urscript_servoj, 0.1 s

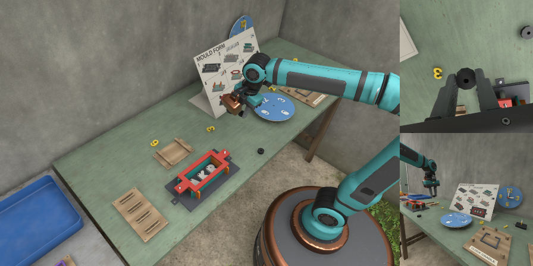R joints -17 -15 113 -1 74 -72, 508 135 153, 14 3 -99, -99 2 -14, 25. Camera 16 838 910, 50 -48 -72, -68 -73 1
servoj([-0.2994, -0.2697, 1.9770, -0.0137, 1.2940, -1.2505])
rq_move(197)

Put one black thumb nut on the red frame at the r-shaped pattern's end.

servoj([-0.4581, -0.2220, 1.9499, -0.0013, 1.3732, -1.4217])
rq_move(219)
